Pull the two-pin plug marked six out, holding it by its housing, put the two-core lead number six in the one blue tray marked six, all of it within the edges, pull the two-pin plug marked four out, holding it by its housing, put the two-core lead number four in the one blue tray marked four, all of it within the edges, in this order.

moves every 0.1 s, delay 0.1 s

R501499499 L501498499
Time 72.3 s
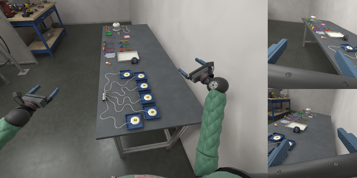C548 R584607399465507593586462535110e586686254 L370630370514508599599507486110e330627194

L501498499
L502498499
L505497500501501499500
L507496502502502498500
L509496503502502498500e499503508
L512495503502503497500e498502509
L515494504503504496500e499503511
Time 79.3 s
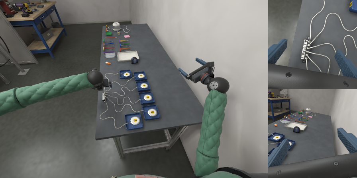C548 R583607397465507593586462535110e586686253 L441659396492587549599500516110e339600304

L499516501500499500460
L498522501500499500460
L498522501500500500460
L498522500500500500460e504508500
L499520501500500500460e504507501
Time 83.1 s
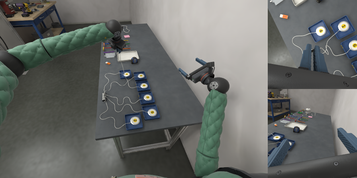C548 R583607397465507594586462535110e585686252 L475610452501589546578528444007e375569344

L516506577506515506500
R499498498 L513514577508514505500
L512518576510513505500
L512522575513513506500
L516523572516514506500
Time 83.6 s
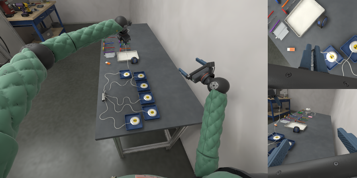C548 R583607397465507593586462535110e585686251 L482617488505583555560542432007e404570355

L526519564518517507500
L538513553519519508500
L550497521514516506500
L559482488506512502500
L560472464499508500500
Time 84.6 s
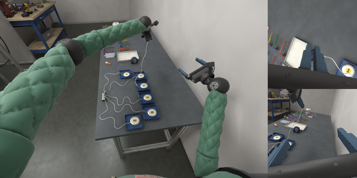C548 R583607397465507593586462535110e584686252 L531609483521576561529555421007e430566360

L500500496
hold
hold
hold
L499498497
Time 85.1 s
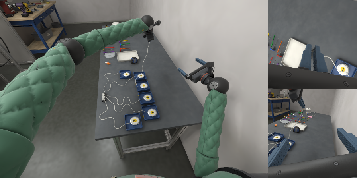C548 R583607396465507593586462535110e584686251 L532609483522577560529553421007e430566360

L498497497
L497498497
L497498498
hold
hold
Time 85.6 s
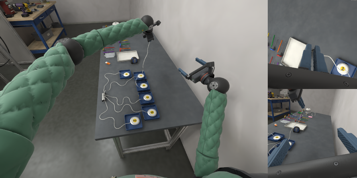C548 R583607396465507593586462535110e584686252 L531609482522577560529553421007e429566360

hold
L516497477497502500500
L533496456494503501500
L542498444492504502500
L540502443492505502500
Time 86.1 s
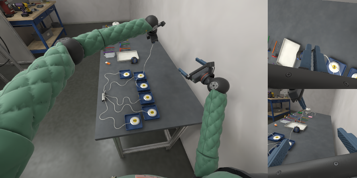C548 R583607396465507593586462535110e584686251 L544609466523582552525547415007e430565360

L537506440493505502500
L531506440494505501500
L520502436494505502500
L506496434494505503500
L488489436494504503500
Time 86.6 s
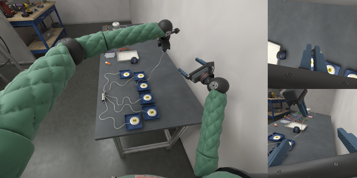C548 R582607397465507593586462535110e584686252 L555611437523587543516540410007e427566360

L472487439494503504500
L460489445496503504500
L454494448498503504500
L453505451499503503500
L456516451499503503500
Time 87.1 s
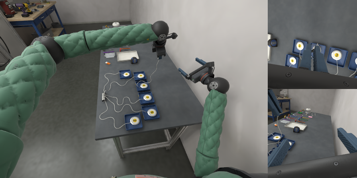C548 R583607397465507593586462535110e584686252 L537608410520590538509537408007e404564356

L456526454499502503500
L455530459499502503500
L450533468499502504500
L446532478500501504500
L441534490500501504500
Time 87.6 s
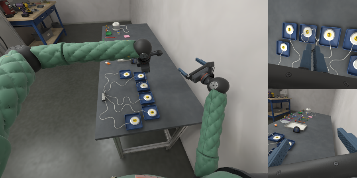C548 R583607397465507593586462535110e585686252 L513623392516591537504537407007e381571347

L442531502501501504500e457509476
L443530516501500504500e464507478
L449528527501500504500e473507482
L456528539502500504500e484509488
L466525548502500503500e495509495
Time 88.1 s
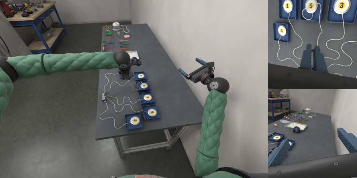C548 R583607397465507593586462535110e585686252 L486639402511592539501539408007e364574337

L478525555502500502500e509510504
L491523557502501501500e520510511
L506522558503501501500e533512518
L518520558503501500500e543514522
L533517553
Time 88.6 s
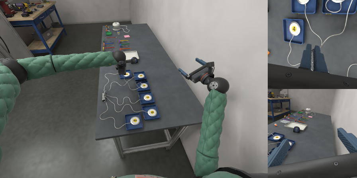C548 R583607397465507593586462535110e585686252 L483653432509591541498541409007e375579342

L542514546502501498500
L554511537503501497500
L559508527504501496500
L564505512504502496500
L566504499502502496500
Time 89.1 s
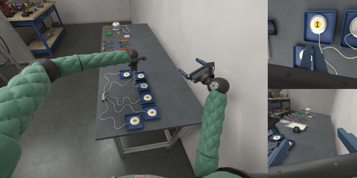C548 R583608397465507594586462535110e585686251 L512660449514589544498545411007e401586351

L564504482500502496500
L559506469499502497500
L547508455498502498500
L536510445496501498500
R498498499 L517512439496501499500
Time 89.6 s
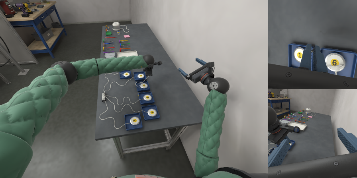C548 R583607397465507593586462535110e584686252 L536664433519589541498542409007e415592353

L500514436497501500500e485511494
L478513443498501501500
L461513454
L447513475499500502500
L441514496500500503500
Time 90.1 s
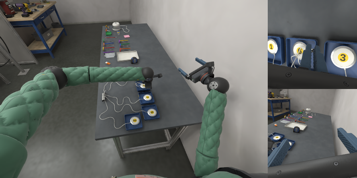C548 R583607397465507593586462535110e584686252 L524672408518590539496540408007e397595348

L454513523500500503500
L474513540501500503500
R501499499 L498510539
L511507529502500500500
L510502514
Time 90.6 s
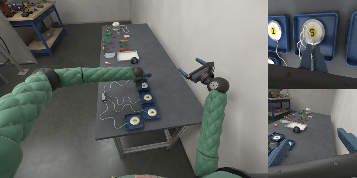C548 R583607397465507593586462535110e585686252 L515678424515591540495541409007e397596347

L503498505
L499497499
R497498498 L499498498500500500500
hold
hold
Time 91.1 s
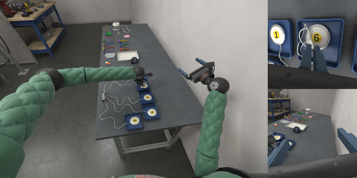C548 R583607397465507593586462535110e585686252 L515678425515590540495541409007e398596348

L500498499500500500510
L500498499500500500507
hold
hold
R499498499 L499496498500500500506
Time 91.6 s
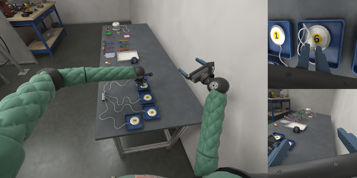C548 R583607397465507593586462535110e584686252 L515678425515590540495541409014e398596348

L498487496500499499500
L497475494500498499522e496489502
L497464492499492497500e493486502
L499457492497486494536
R499498498 L505452493496480491500
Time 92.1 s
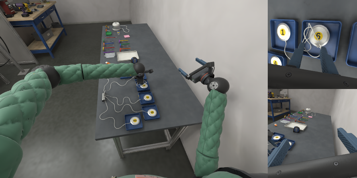C548 R583607397465507593586462535110e585686252 L515663422515590540511539408068e394591348

L513452495495476489540
L522455497495475489533
L525460499496477490500
L517475500498486494500
L506490499499495498500
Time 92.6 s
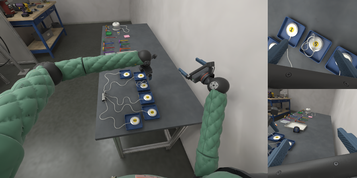C548 R583607397465507593586462535110e584686252 L524645421516591540547529416105e400589351

hold
L498498499
hold
hold
hold
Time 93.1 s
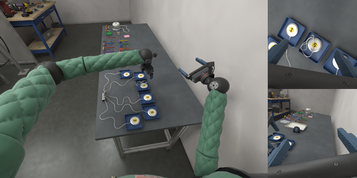C548 R583607397465507593586462535110e585686252 L525645422516591539547528416105e401589351

L500499500
hold
hold
hold
L482498497501493498488
L463498494501486496468
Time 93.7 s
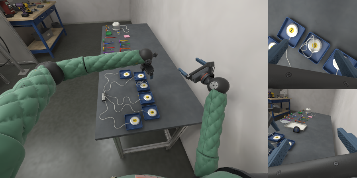C548 R583607397465507593586462535110e584686252 L524645422515591540548528417105e399589350

L443499492501480494500
L435500490501476492470
R499498499 L428502490501472491500e449514471
L429503490500471491477e452512470
L429504490500470491500
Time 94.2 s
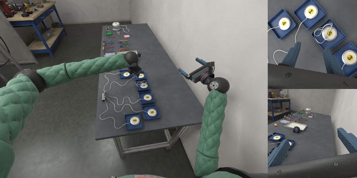C548 R583607397465507593586462535110e585686252 L490646418508588547583520449031e373595337

L430506490501470491484
L429509490501471492500
L432512490501473492500e463511465
L441520491501478494500
L449527492501483495500
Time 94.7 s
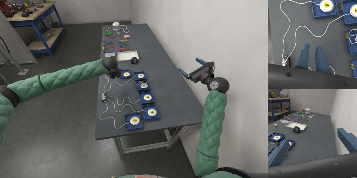C548 R583607397465507593586462535110e585686253 L458651413498587550599507492015e351601318

R501499499 L461529493500487496500
L465530494500488497500
L472528495500490498500
L477524496501492498500
L486514497e498504494
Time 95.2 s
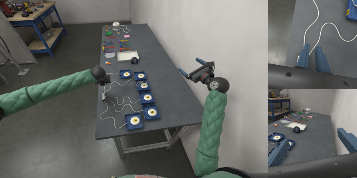C548 R583607397465507593586462535110e586686253 L438667410492587549599500515015e344608306

L495504498500498500500
hold
L502499499500500500500
hold
hold
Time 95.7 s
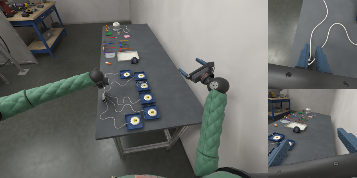C548 R583607397465507593586462535110e585686253 L437669410492587549599500516015e343608306

hold
hold
hold
L502498499
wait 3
L501507499
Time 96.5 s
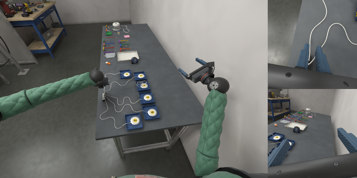C548 R584607397465507593586462535110e585686253 L437669410492587549599500516015e344608306

L501516498
R500499499 L501522498
L500520498
L501516495
L502509492
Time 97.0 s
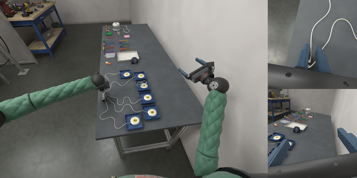C548 R583607397465507593586462535110e585686252 L438679409492587549599500516015e345612304

L502505489
L502504488
L502503488
L503502490
L502500493
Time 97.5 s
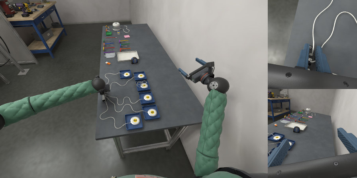C548 R583607397465507593586462535110e585686253 L438681405492587549599500516015e344614302

L501500495
Le501498503
L500499499500500500485
hold
hold
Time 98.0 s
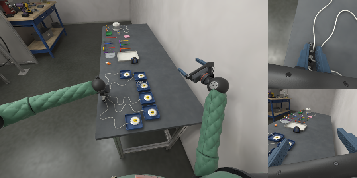C548 R583607397465507593586462535110e585686253 L439682404492587549599500516007e344613302

hold
L500498499
L500496499
L500492499
L500486500
L500480501
L499473505
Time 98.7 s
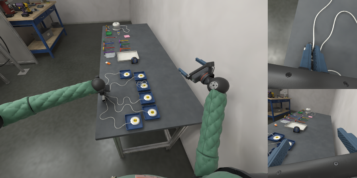C548 R583607397465507593586462535110e585686252 L438677404492587549599500516007e343612302

L499470508
L501461507500497497500
L504451504499493494500e500485510
L508442503499490493500e503484514
L511436507499489492500e507484518
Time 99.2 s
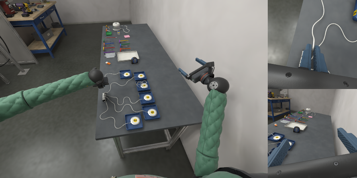C548 R583607397465507593586462535110e586686252 L439656407493587548597494525007e342605306

L515435513499488491500e513486523
L516438519498488491500e517486527
L519439523498488492500
L521440522499489492500
L525440513499489491500
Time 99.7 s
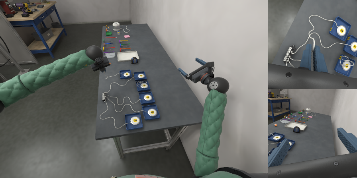C548 R583607397465507593586462535110e585686253 L447628416497589545588481543007e350597319

L527439501499489491500
L530443485498489491500
L533447475498490491500e520488521
L540455474497490491500
L547463480496489490500
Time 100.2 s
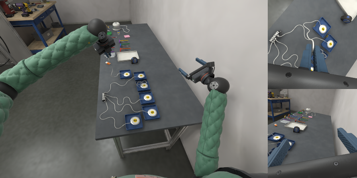C548 R583607397465507593586462535110e585686252 L462598412503590543574469559007e360591330

L553482500496489489500
L557500519498489490500
L559514526499490491500
L558519525500492493500
L555519527500494494500
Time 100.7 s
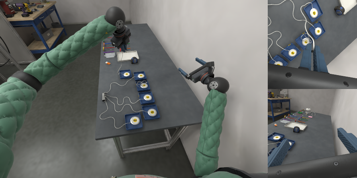C548 R583607397465507593586462535110e585686252 L490596416511591539555461574007e384595343

L550516531500496495500
L529509521501498497500
L510503508
hold
R497497498 L496498498
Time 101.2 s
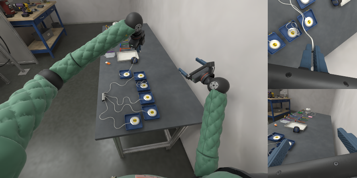C548 R583607397465507593586462535110e584686252 L507602427514590540549458576007e397597347

hold
R500499499 L500499499
L500500500
L499500499
hold
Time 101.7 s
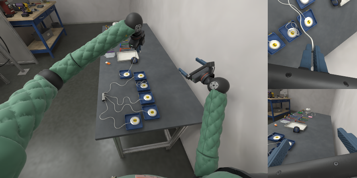C548 R583607397465507593586462535110e585686252 L507602427514590540549458576007e397597347

hold
hold
hold
hold
L499498499
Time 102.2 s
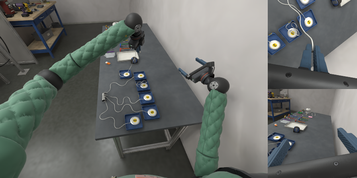C548 R583607397465507593586462535110e585686252 L507602427514590540549458576007e397597347

hold
hold
hold
hold
L512503521500498498500
L525508544501497497500
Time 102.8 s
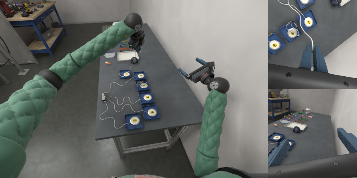C548 R583607397465507593586462535110e585686252 L507602427514590540549458576007e400597348

L530513556503497497500
R500499500 L525515560505496497500
L517516560507496496500
L511517561508497496500
R497497497 L501518561509497496500
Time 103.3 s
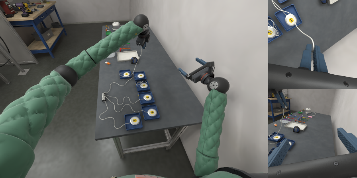C548 R583607397465507593586462535110e584686252 L520612461517587547541450576007e419595353

L493516561510497496500
L481515561511496497500
L473514558512496498500
L464514554512496498500
L459515551511496499500
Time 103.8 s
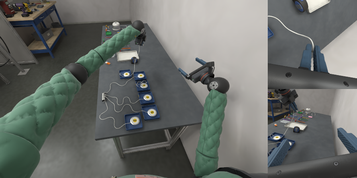C548 R583607396465507593586462535110e584686252 L510621492518576562534436569007e428593354

L454516545509496500500
L450516539508496500500
L442514529506495501500
L437509517503495502500
L433502501499496503500
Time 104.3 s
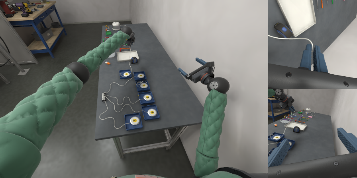C548 R582607396465507593586462535110e584686251 L484630510512569571530429564007e426593354

L435496484496496503500
L440493468492496502500
L447493456489497502500
L457497447487497501500
L466503441487497501500
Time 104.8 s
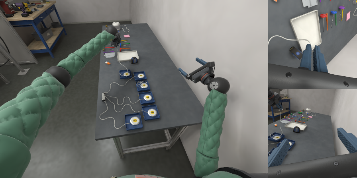C548 R583607396465507593586462535110e585686251 L458628497505577563529438573007e397597347

L477514439488497500500
R500499499 L485524438489497499500
L495532440491497498500
L501536442493497498500e478524477
L508536441493497498500
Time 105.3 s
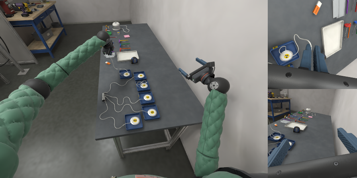C548 R583607397465507593586462535110e585686252 L449639467502587549524452584007e377608333

L512531441494497497500
L521526441495497497500
L529523444497497497500
L541522451498498496500
L550523461498498495500
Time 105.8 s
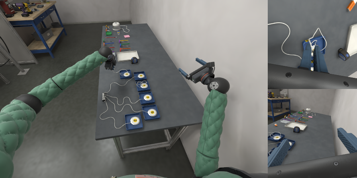C548 R583607397465507593586462535110e585686252 L459654438504590543517457589007e372621322

R500499500 L558522475498498495500
L563522488498499495500e541518512
L562519506499499495500
L557516521500498496500
L548513535501498496500
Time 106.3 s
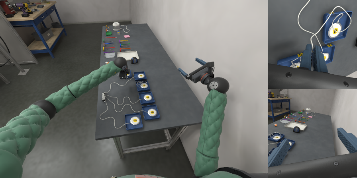C548 R583607397465507593586462535110e585686252 L488665432510591541511458590007e391630328

L538511548503498497500
L521509558505498497500
L507508563506498498500
L488507563507497498500
L473504558507497499500
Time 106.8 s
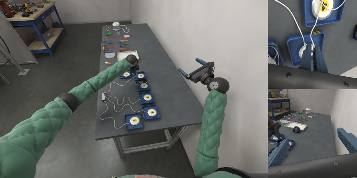C548 R583607397465507594586462535110e584686252 L500673462513587547505452588007e414625338

L454503546505497501500
L443502531504497502500e493487507
L440504507501497502500
L446506487499497502500
L464508474498498501500
